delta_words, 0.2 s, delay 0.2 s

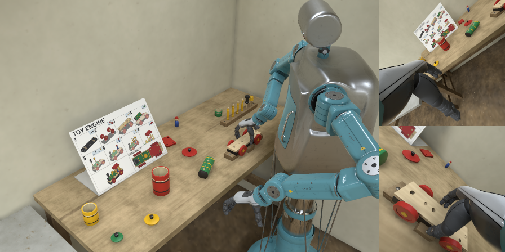R 270 1038 1536, -1 100 -1, -73 0 68, 67, tips 15 6 124, 21 87 126, 4 88 125. L 176 916 886, -1 100 0, 84 1 -54, 96, tips 15 12 123, 21 -106 124, 4 -106 125. Base. Camera 1092, 0 53 85, 100 1 0

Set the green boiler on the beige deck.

R up 21 open 4t500498500i500502500m500502500 B500500500
